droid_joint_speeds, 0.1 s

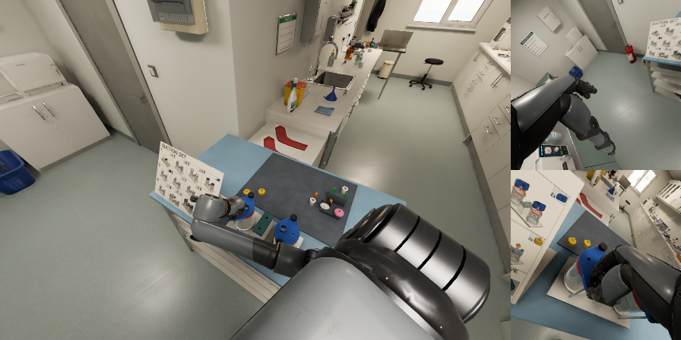R joints 6 11 -30 95 -23 -105 104, 485 -229 166, 1 0 -100, 22 -98 0, 19, tips 17 29 123, 25 64 125, 6 64 124, -13 42 56. L joints -24 71 65 127 90 -97 16, 372 481 601, 0 0 -100, -100 0 0, 96, tips 17 13 122, 29 -106 123, 6 -107 125, -18 -107 121. Torso joints 928. Base. Head -38 45. Camera 115 -51 825, 56 -44 -71, -62 -79 0

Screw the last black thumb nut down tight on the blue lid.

[-0.02, 0.04, -0.02, 0.03, 0.00, 0.03, -0.06, 0.96, -0.012, -0.050, 0.015, 0.005, 0.031, 0.010, 0.000, 0.019, 0.010, 0.000, 0.000, 0.000, 0.00, 0.00, 0.01, 0.02, 0.00, -0.01, 0.01, 0.00, 0.000, 0.000, 0.000, 0.000, 0.000, 0.000, 0.000, 0.000, 0.000, 0.000, 0.000, 0.000, 0.000, 0.000, 0.000, 0.00, 0.00, 0.00]
